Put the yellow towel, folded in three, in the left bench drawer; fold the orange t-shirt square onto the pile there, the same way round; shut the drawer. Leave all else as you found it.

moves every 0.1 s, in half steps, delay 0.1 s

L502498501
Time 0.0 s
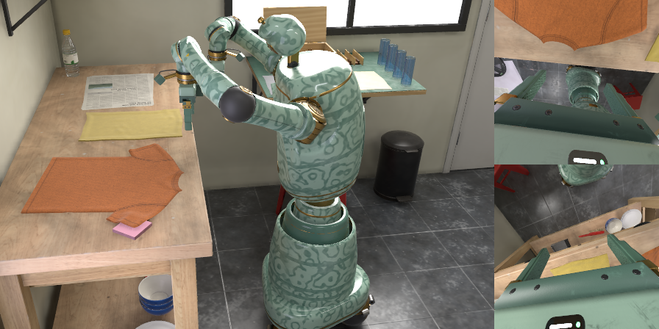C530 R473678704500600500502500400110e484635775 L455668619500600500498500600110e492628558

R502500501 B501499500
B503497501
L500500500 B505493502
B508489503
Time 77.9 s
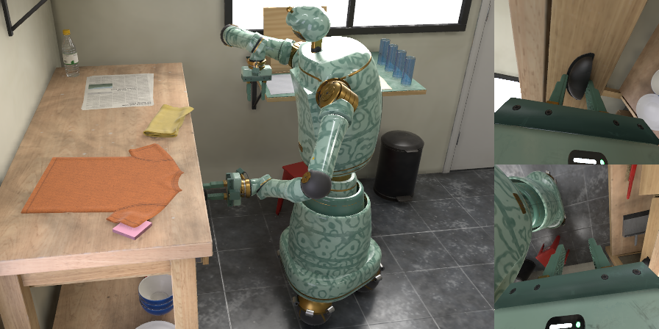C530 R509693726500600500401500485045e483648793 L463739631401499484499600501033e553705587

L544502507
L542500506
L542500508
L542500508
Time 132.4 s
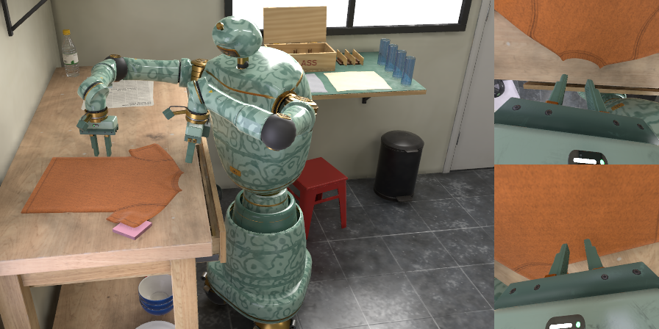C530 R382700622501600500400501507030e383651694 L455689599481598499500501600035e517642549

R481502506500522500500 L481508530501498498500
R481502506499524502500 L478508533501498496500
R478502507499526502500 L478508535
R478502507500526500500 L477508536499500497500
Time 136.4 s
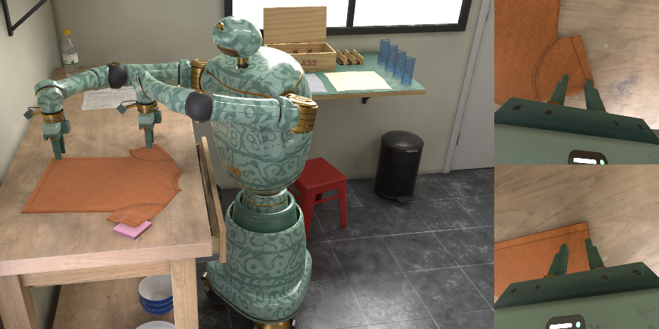C530 R343707633500600500497500600033e382658693 L416707655500600500497500600032e465647601

R492512504 L504512501
R496510501 L502508501
R496508501 L502508501
R497508501 L501508503
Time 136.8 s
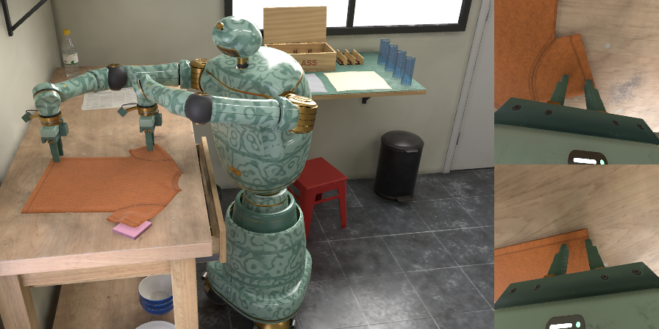C530 R341710633500600500497500600033e382659693 L416709655500600500497500600032e465649601

R497508501 L502508501
R499508502 L502508501
R500506500 L502506501
R500504500500500500497
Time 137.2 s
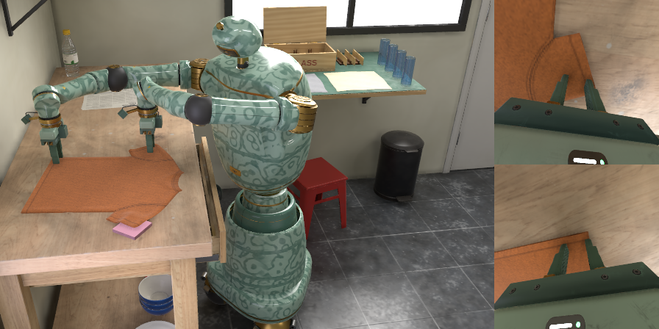C530 R341712633500600500497500600033e382660692 L416711655500600500497500600032e465650601

hold
L502502501
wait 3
R500502500500500500503
hold
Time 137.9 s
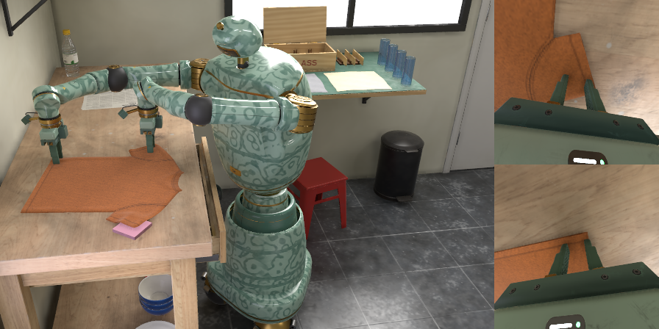C530 R341712633500600500497500600030e382660692 L417711655500600500497500600032e465650601

hold
R502502501500500500495 L500502500498500499496
hold
hold
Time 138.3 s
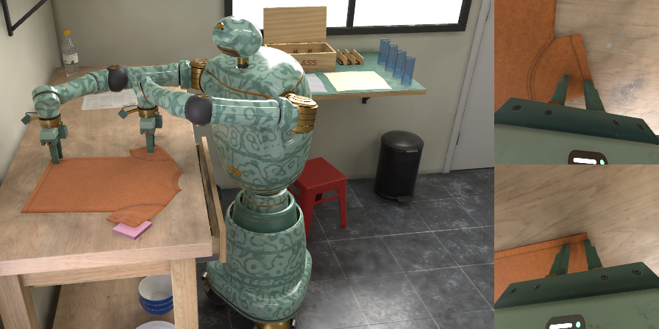C530 R341712633500600500497500600028e382660692 L417711655500600500497500600028e465650601

R500502500
R500502500500500500496 L501502498500500500496
R501502498
R501502498500500500495 L501502496500500500495
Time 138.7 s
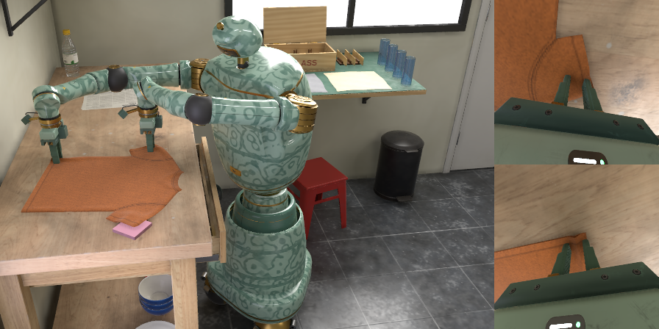C530 R341712633500600500497500600024e382660692 L417711655500600500498500600024e465650601

R501502496 L502502494
R502502494502500501495 L500502494500500500495
R500502494 L500502494
R500502494500500500496 L501502492500500500496
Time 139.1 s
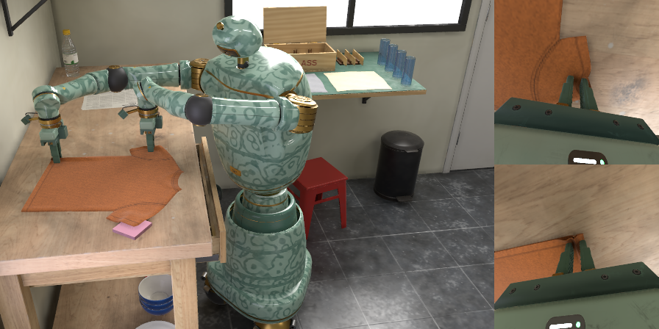C530 R341712632500600500497500600014e382660691 L417711654500600500498500600014e465650601

R500502494 L501502492
R502502494500500500497 L500502494498500499497
R502502494 L500502494
R499502496500500500503 L500502494
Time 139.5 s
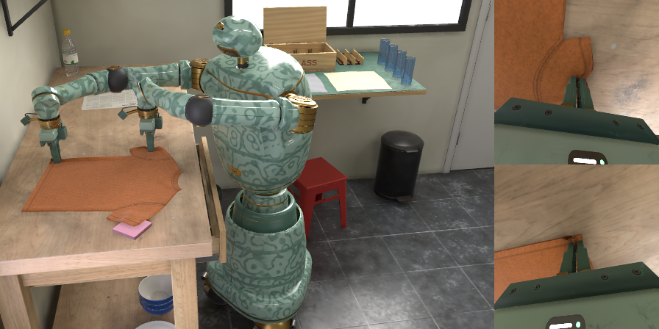C530 R341712631500600500497500600005e383660690 L417711653500600500498500600005e465650600

hold
R501502498
R500502500500500500497
R500502500
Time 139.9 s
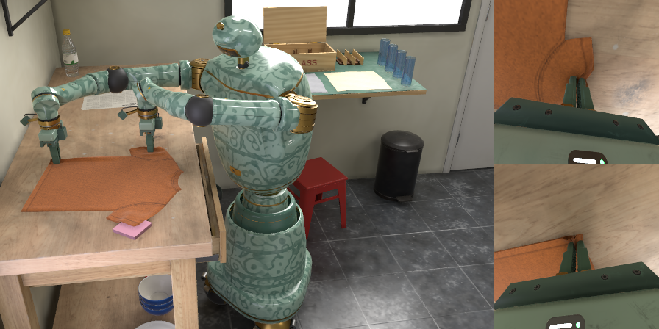C530 R341712631500600500497500600006e383660689 L417711652500600500498500600005e465650599

hold
L501502498
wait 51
R500500500 L501498498
R501498498 L501492496
R501494498 L502484494
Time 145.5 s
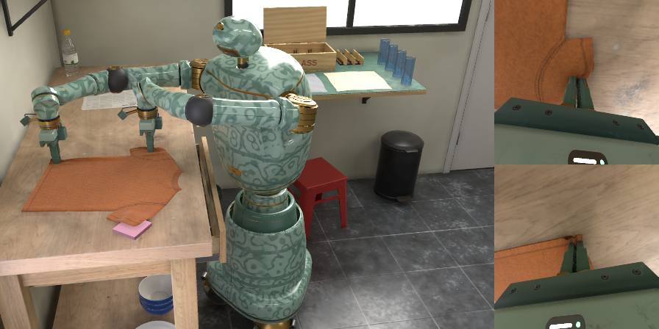C530 R341712630500600500497500600004e383660689 L417711652500600500498500600005e465650599

R501490498 L503476492
R503486499 L501468492
R503486499 L501466492
R501486498 L501468490
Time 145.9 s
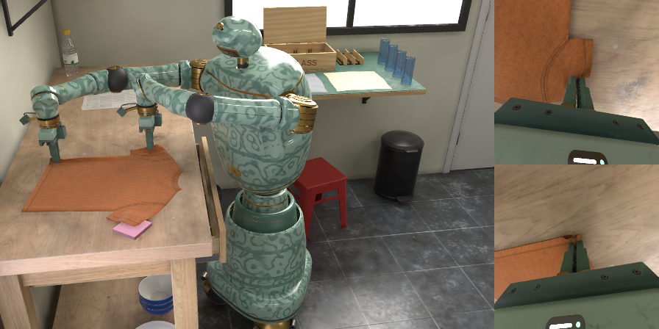C530 R341710630500600500497500600004e383659688 L417707651500600499498501600005e466647598

R501488496 L500470487
R502490494 L501470485
R501490496 L501472484
R501490496501500503500 L503472478
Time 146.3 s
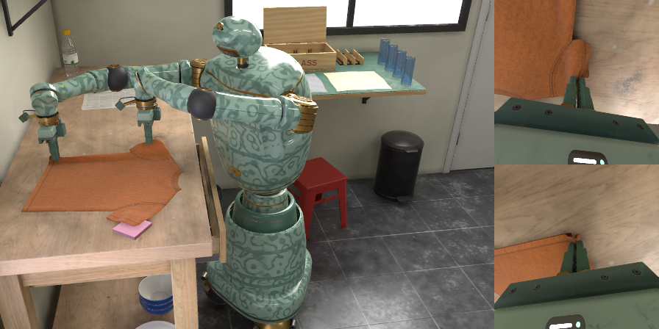C530 R341708629500600500497500600004e384658687 L417700648500600499498501600005e468643597

R500490494 L503472473e509496480
R501490490501500504500 L502472471e509496480
R501490490 L501472466e514488477
R501492490499500504500 L502474465
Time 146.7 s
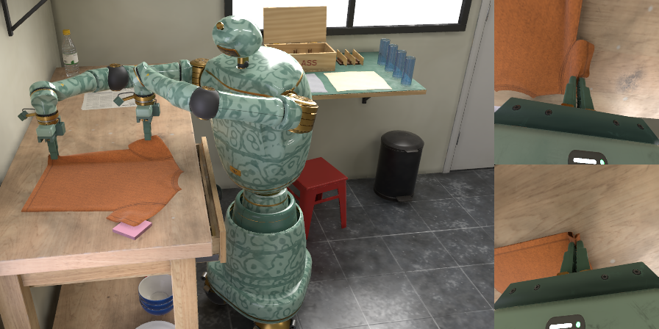C530 R341706628499600500497500600004e384657686 L417695643500600500498500600005e470641593

R501492490499500504500 L502474465
R501494490501500504500 L502478465
R501494490501500504500 L502480463
R501494490501500504500 L504486463
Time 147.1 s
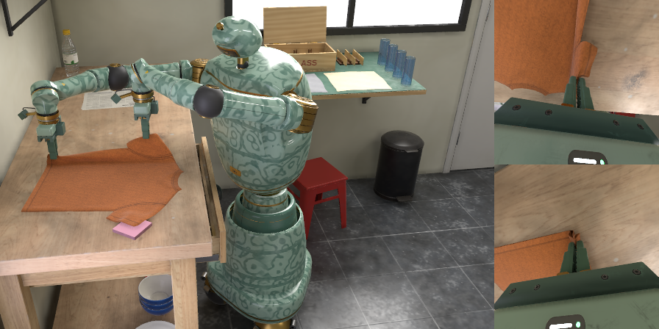C530 R341705625496600500497500600004e385656684 L417690635500600499498501600005e472638589

R501496490501500504500 L502492463
R501498490501500504500 L502498465
R501500490501500504500 L501500466
R501500490499500504500 L503504467
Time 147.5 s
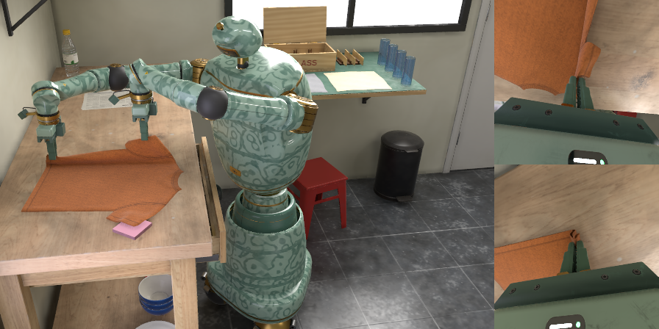C530 R341704623493600500497500600004e385656682 L417688627500600499498501600004e475638584

R501500492499500504500 L504506465500498500495
R501500490500500506500 L502508463
R501502490 L502510463
R501502490501500504500 L502512463
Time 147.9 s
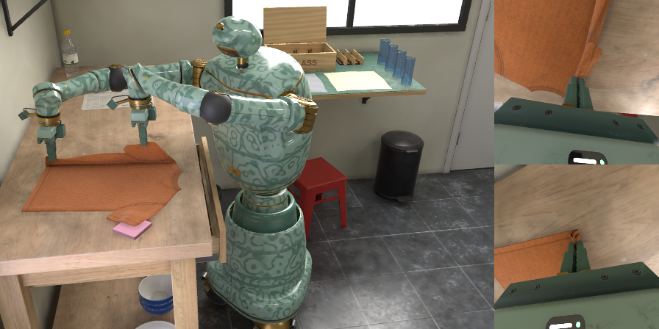C530 R341704621490599500497500600004e386656682 L417689620500600500497500600003e477639580

R501502490501500504500 L502512465
R501500490500500506500 L503514467
R501502490 L503514467
R501502492499500504500 L502514471
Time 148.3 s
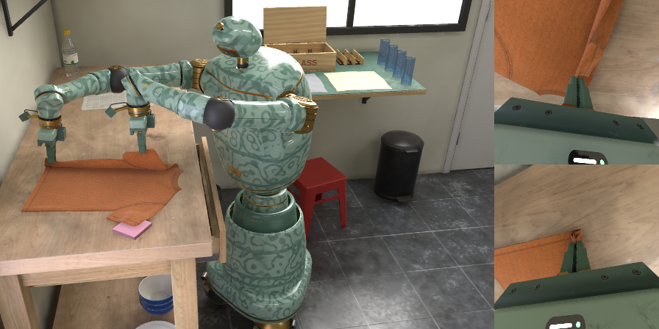C530 R341705619486599500497500600004e386656680 L418692613500600500497500600003e480642575

R503502492 L501516473
R502502494 L501518477
R502502494501500503500 L503520478
R500504494501500504500 L503524478
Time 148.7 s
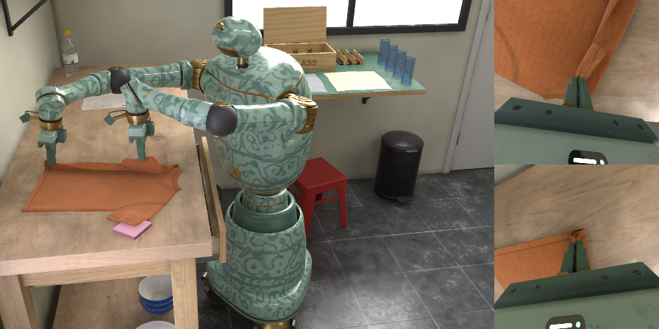C530 R341706617485599499497500600004e387657679 L418695607500600500497500600003e481645572

R500504494 L501530477
R502504494499500502500 L501532477500502500500
R501506496499500502500 L503532480
R501506496501500503500 L501528484500500500500
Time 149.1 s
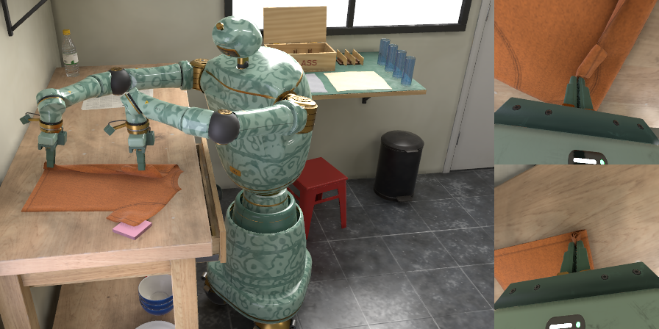C530 R341707615483598499497500600004e387657678 L418702602500600500497500600003e483650569

R501504498501500503500 L503524486
R501502498 L501518490
L502512494
L501506498
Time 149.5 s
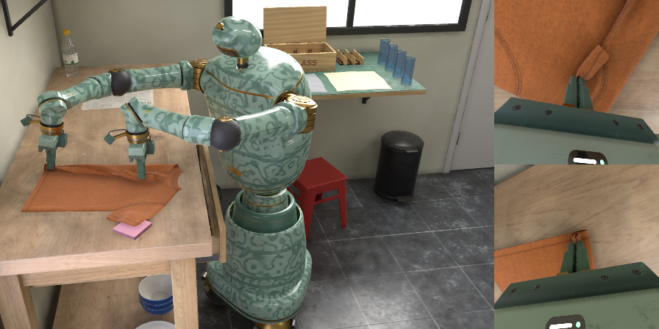C530 R341708615481598500497500600004e387658677 L418707599500600500497500600003e483653567

hold
hold
hold
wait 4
R502498501499500502510 L501500498500500500510
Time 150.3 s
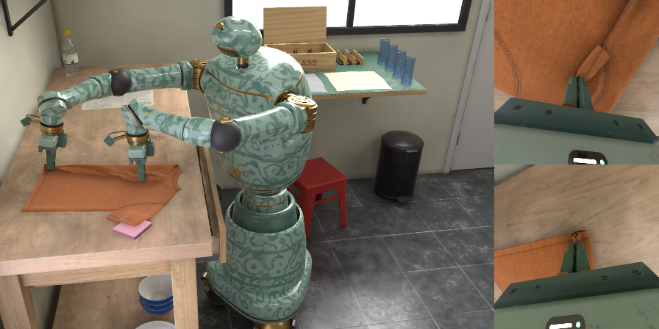C530 R341708615481598500497500600004e387658677 L418708598500600500497500600003e484654567

R503498499499500502509
R503500497499500502500 L501502496
R504500495499500502503 L501502496500500500504
R502500494501500504500 L503502492
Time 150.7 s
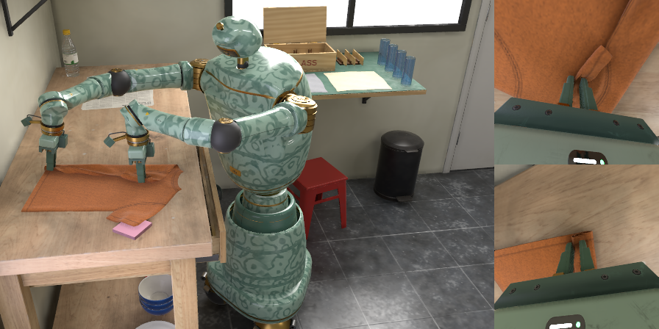C530 R341708614480598499497500600015e387658678 L418708598500600500497500600017e484654567

R503500492500500506505 L501502490500500500505
R502500488500500506500 L501502485
R501498484500500506505 L500502481500500500504
R502498482500500506500 L499500478
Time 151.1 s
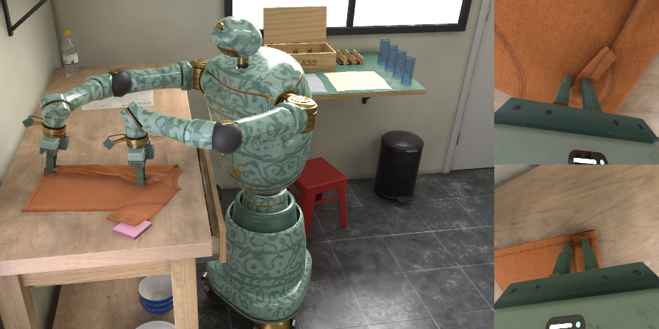C530 R341709612476597500497500600027e388659677 L418709595500600500497500600026e484655566

R504498482499500508500 L500500477
R501500484499500508500 L500498477
R502500482499500508500 L501498479
R501498477499500508500 L501498477
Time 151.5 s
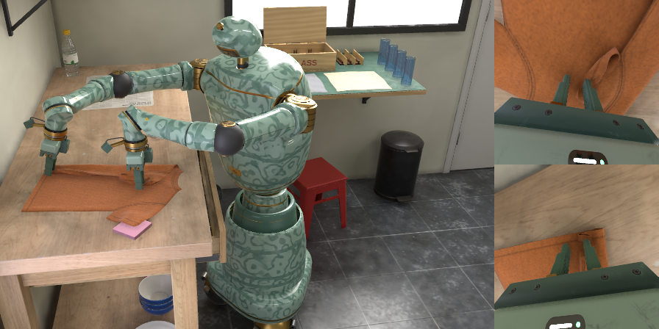C530 R342709608471596499497500600027e389659674 L418709590500600500497500600026e485656565

R501498477499500508500 L502500475500500500503
R501498477499500508500 L500498475
R501500477499500508503 L500498475
R502498475499500508500 L500498477
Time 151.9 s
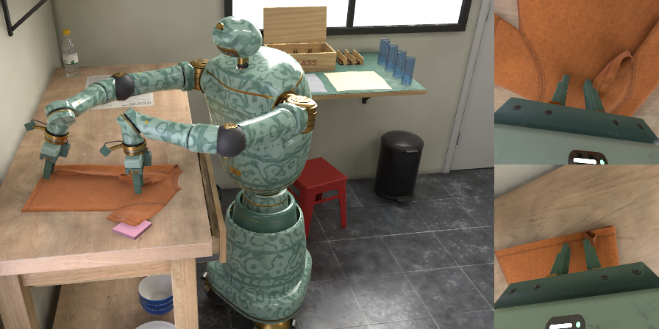C530 R342709603466594499497500600028e392659670 L418709585500600500497500600029e487656564

R501498477501500509500 L501500477
R501498479499500508500 L501498477
R501498484500500506500 L501498477
R503498491 L500498481
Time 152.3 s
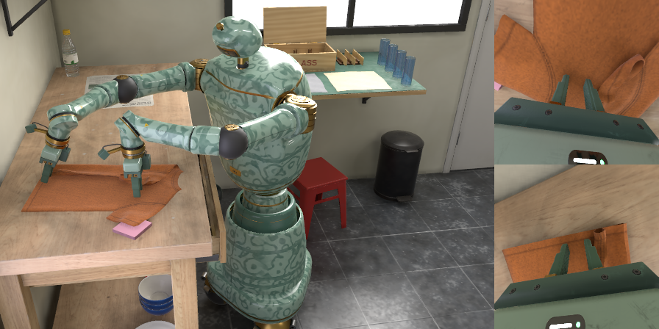C530 R342709599461592499497500600030e395659665 L418709580500600500497500600029e488657563

R504498493 L501498484
R507492498 L503492486
R510486501499500497500 L503486486500500500503
R514474507500500494500 L502474488
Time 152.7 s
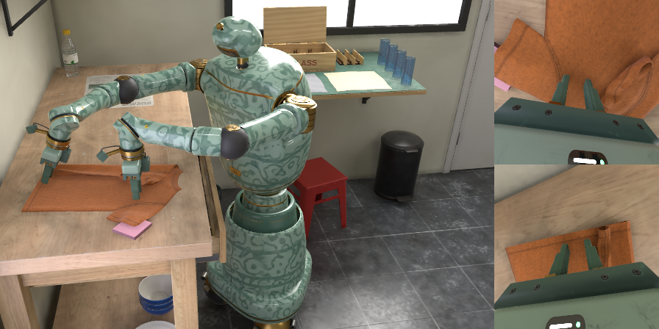C530 R343708597460592499497500600030e396659663 L418708577500600500497500600029e489657562

R520466509499500489500 L504464489
R524460510500500487500 L503456491
R526456511501500485503 L503454491
R524458510501500485500 L503456492
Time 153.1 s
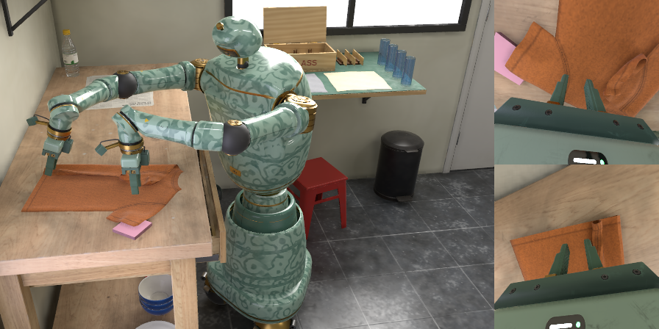C530 R347701599467594499498500600030e395655665 L418701574500600500497500600032e489653562

R520462509500500487500 L504462493
R516470508501500490500 L504470495
R511478506500500494500 L503478497
hold
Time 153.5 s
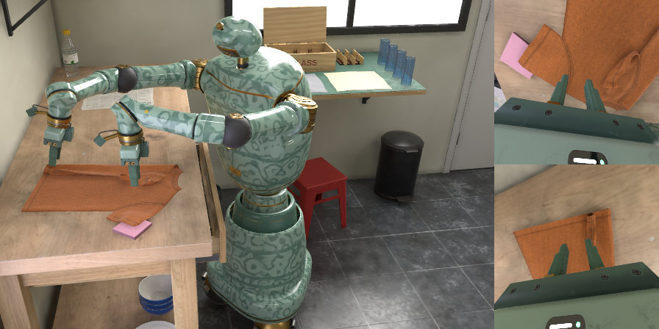C530 R351694601475597500498500600033e395650665 L419694572500600500497500600032e490648562

hold
R502498501
R502498501
R502498501500500500497 L501498503
R501500503501500498497 L501500509
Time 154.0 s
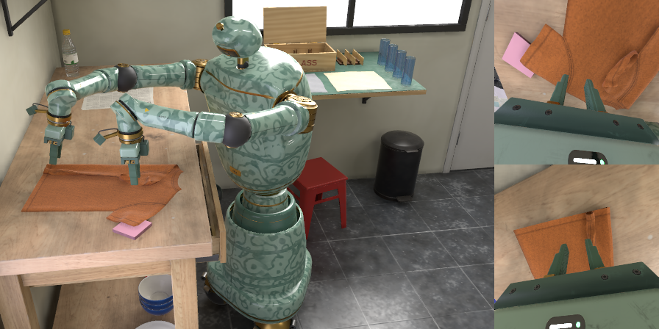C530 R351693601476597499498500600033e395650666 L419693572500600500497500600032e490648563

R502502505 L501502515500500500497
R503504510501500498500 L502504526
R504506514499500496500 L503506539
R506510519500500494500 L503510552
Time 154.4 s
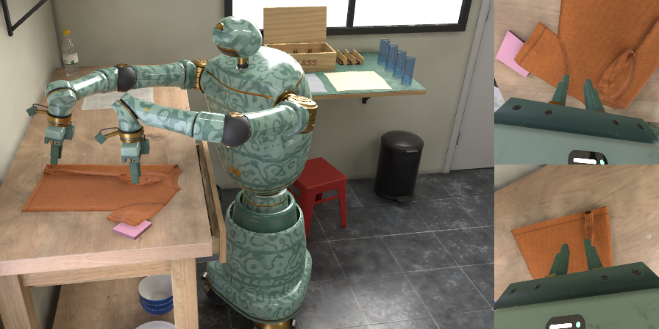C530 R351694602477597500498500600030e395650666 L419694576500600500497500600029e490648563

R507512522501500492497 L503512558
R507514522499500489500 L503514565e489508509
R507514522499500489500 L504514569500500500496
R507516523501500490500 L505518572
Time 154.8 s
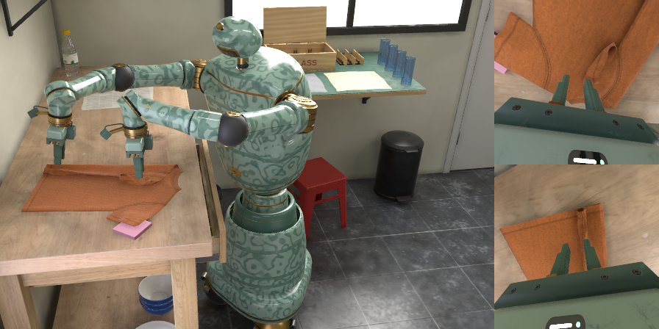C530 R352697606483599499497500600027e391651671 L419697589500600500497500600029e488648564

R509516524501500492497 L505516572
R509518522499500491500 L506518570
R507518522499500489500 L503518565500500500497
R506518519501500490500e493520514 L503518558
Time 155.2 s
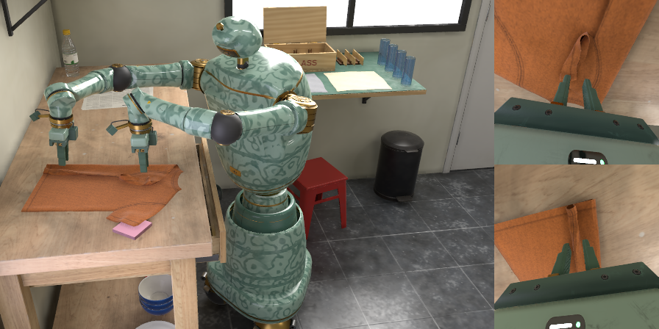C530 R354701610490599500497500600024e388653676 L420701603500600500497500600022e484648568

R507516517501500492497 L504516550
R506516515500500494500 L503516539
R505514510500500494500 L502516530
R504516506 L500516517
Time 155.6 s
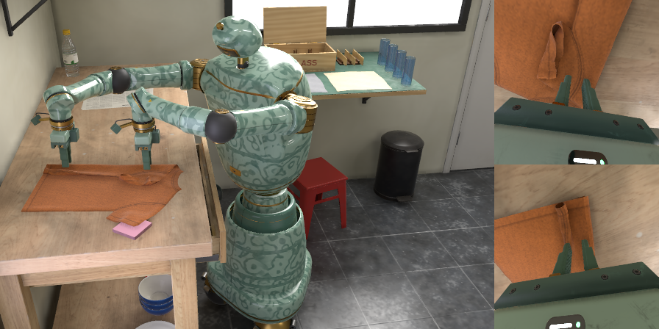C530 R355705614495600500497500600021e387657679 L421704613500600500497500600022e481649572

R502516505499500496500 L501516509
R502518505 L502518507
R502516505499500497500 L501518509
R503516503501500498500 L500516506
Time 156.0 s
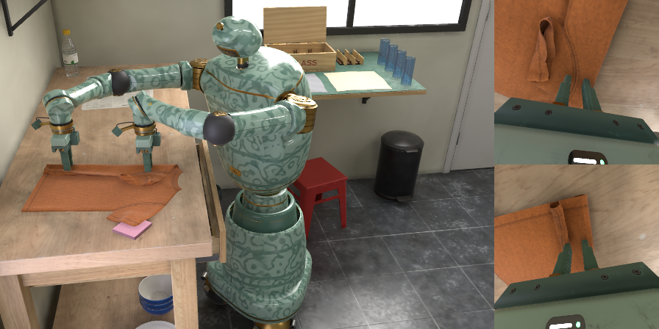C530 R355708615498600500497500600021e386659680 L421708615500600500497500600022e479651572

R501516503501500498500 L501514504
R502512501501500498500 L501512503
R501506503 L501508503500500500497
R502504501 L501504503
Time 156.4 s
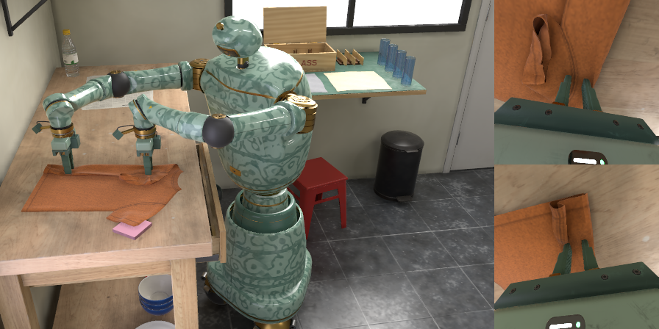C530 R355711615500600500497500600021e386661680 L421711615500600500497500600022e479653573

hold
R501502503 L501504503500500500496
R501502504 L501504504500500500508
R501502509 L501504511
R502504513 L502504513
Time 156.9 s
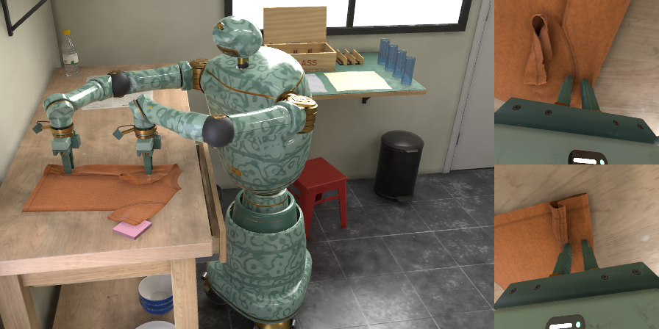C530 R356711615499600500497500600021e386661681 L421711616500600500497500600020e479653573

R502504518 L502504518
R501502522 L504504520
R502502526 L504504525
R501502528 L504504527
